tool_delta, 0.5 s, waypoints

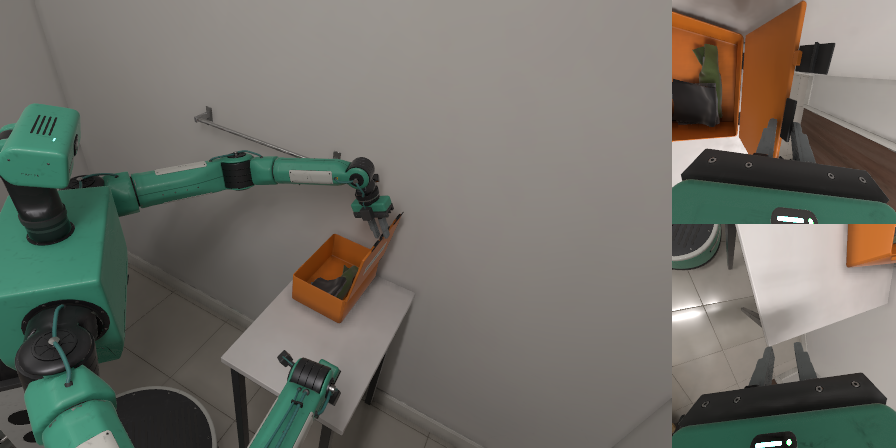R 67 903 499, 21 90 38, 43 -43 80, 30. L 213 735 922, 43 89 -13, 77 -44 -46, 22. Base. Camera 1063, 6 61 79, 99 -10 0

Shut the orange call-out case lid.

R500500500500500500501 L500488495499500500499 B500500500
